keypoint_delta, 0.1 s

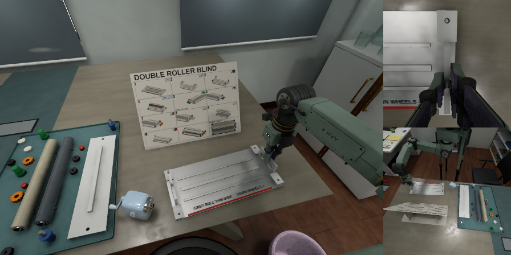R 274 529 392, 1 100 -1, 95 -1 30, 7. Base. Head 2 45. Camera 1345, 0 70 71, 100 0 0

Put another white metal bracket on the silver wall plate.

R499506500507499502493500498 B500500500 E501500
